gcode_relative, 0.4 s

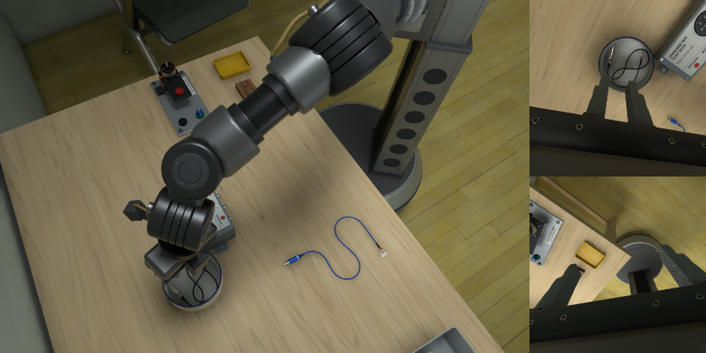R 523 71 250, 0 0 -100, 0 -100 0, 110. L 374 808 151, 17 2 -99, -50 -86 -10, 24. Camera 186 1012 871, 10 -49 -87, -98 -20 0

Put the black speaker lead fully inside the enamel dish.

T1 G91 G1 X0.0 Y-0.1 Z0.0
T2 G91 G1 X0.5 Y-0.5 Z1.8
